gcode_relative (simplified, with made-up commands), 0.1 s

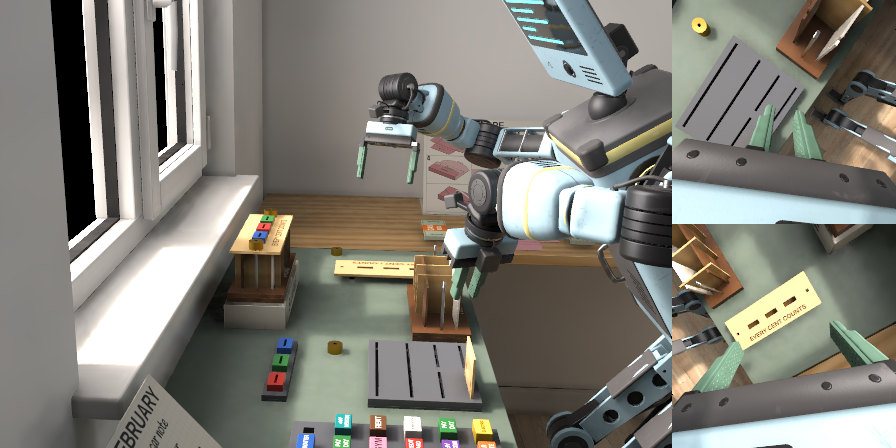R 537 -309 223, 12 34 -93, 95 -32 0, 110. L 404 222 146, 15 -34 -93, -92 -38 -1, 24. Base. Camera 572 1526 634, 4 -96 -28, -100 -5 2

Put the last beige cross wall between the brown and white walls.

T2 G91 G1 X-0.9 Y20.0 Z-2.6 A0.2 B0.1 C-3.8 S23.7
